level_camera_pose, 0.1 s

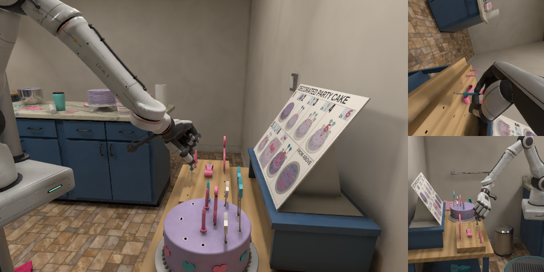R -31 330 806, 60 79 13, -12 -8 99, 0, tips 25 52 155, 26 78 157, 9 62 100, -14 58 89, -31 56 80. Camera 1306, 1 28 96, 100 -2 0
R492583452560579513488492599000t500500500i500500500m500500500r500500500l500500500

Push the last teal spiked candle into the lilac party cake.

R493578446560579514487492599000t500501500i500498500r499500500
